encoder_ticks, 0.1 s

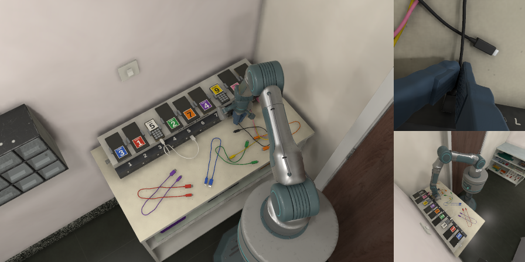R joints 22 65 93 9 21 -28, 563 -200 824, 4 5 -100, 5 100 5, 3. Torso joints 346. Base. Camera -120 429 2403, 42 -24 -88, -55 -84 -3
2298,2789,3108,2155,2284,1731,3,346,0,0,2048

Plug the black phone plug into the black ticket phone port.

2298,2793,3089,2137,2316,1732,0,346,0,0,2048
